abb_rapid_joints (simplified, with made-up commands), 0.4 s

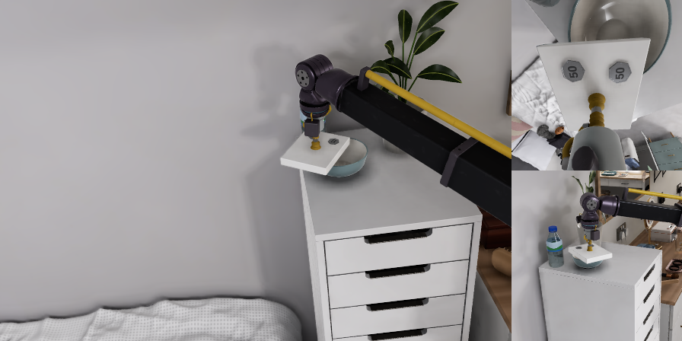R joints 6 104 216 242 1 -101 60, 967 -89 99, 6 2 -100, -91 -41 -6, 0. Torso joints 703. Camera 238 764 768, 63 -56 -54, -72 -68 -13
MoveAbsJ [5.8,104.0,216.3,241.7,1.3,-100.6,60.1], v10, fine, tool0;
g_MoveTo 0.0;
Set_torso [703.3];

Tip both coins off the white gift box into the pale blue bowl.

MoveAbsJ [5.8,102.9,241.0,266.0,1.9,-97.5,61.1], v300, fine, tool0;
